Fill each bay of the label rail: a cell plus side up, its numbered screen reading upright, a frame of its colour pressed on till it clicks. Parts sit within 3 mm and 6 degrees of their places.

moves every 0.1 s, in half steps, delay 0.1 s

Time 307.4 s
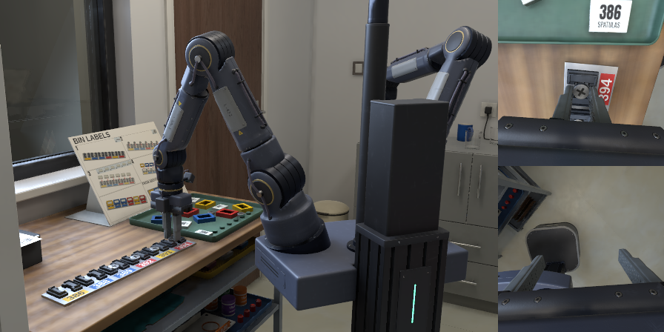C512 R608574656500600500594500535110e641493589 L447622581500600500583500445023e477497551

hold
hold
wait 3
L500478500
L502458502
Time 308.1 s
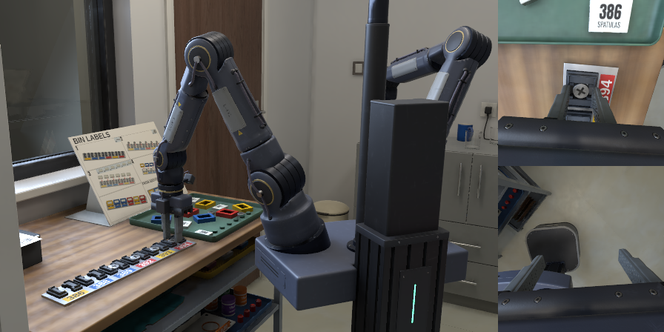C512 R608574656500600500594500535110e641493589 L447623581500600500583500445032e476497551

L513458515500488500500
L526466532500474500500
L543480551500460500500
L554494566500448500500
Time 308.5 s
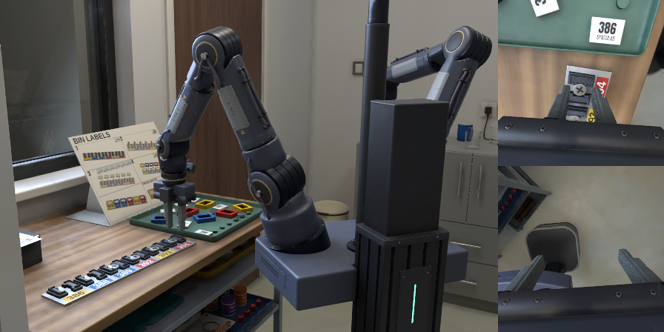C512 R608574656500600500594500535110e641493589 L450614584500600500588500453032e482495547

L562500578500440500500
L564500580500438500500
L564498580500436500500
L565498582502434500500
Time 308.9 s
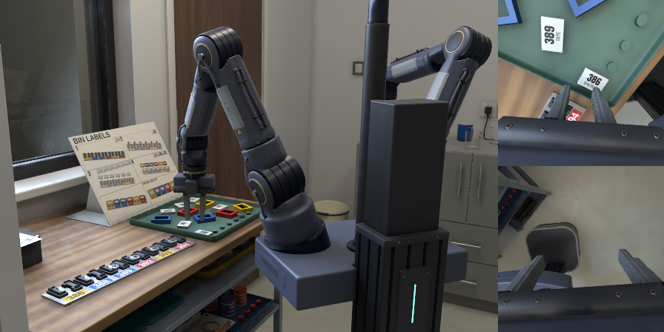C512 R608574656500600500594500535110e641493589 L463614600500600500600500493032e481495554

L567500585502434500500
L567500583502434498500
L565498582502434498500
L562500580500438498500
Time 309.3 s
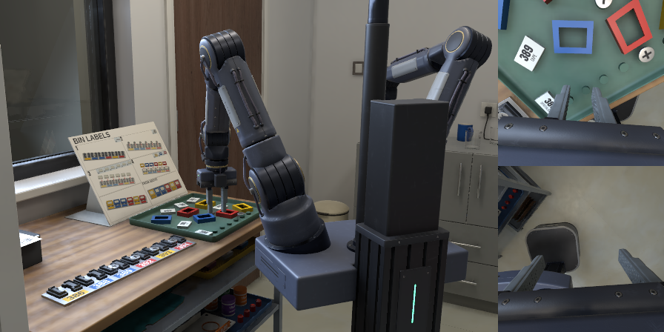C512 R608574656500600500594500535110e641493589 L477614619500600500591501542032e484496568

L561506575500440500500
L554512566502446500500
L539518549502460498500
L523522529502476498500
